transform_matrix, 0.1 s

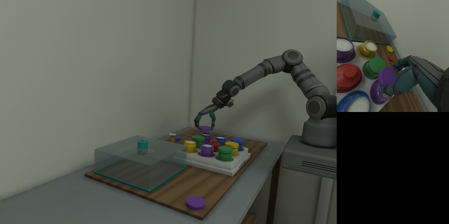R 520 156 139, 0 0 -100, 88 48 0, 50, tips 13 9 105, 18 71 105, 3 71 105. Base. Camera 61 1247 420, 51 -84 -18, -85 -53 4
matrix: -0.481 0.877 0.000 0.520 0.877 0.481 0.001 0.156 0.001 0.000 -1.000 0.139; gripper: 0.050; thumb: 0.013 0.009 0.105; index: 0.018 0.071 0.105; middle: 0.003 0.071 0.105
base: 0.000 0.000 0.000

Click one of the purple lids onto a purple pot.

matrix: -0.450 0.893 0.001 0.528 0.893 0.450 0.001 0.127 0.001 0.001 -1.000 0.134; gripper: 0.035; thumb: 0.016 0.047 0.093; index: 0.017 0.044 0.099; middle: 0.004 0.057 0.102
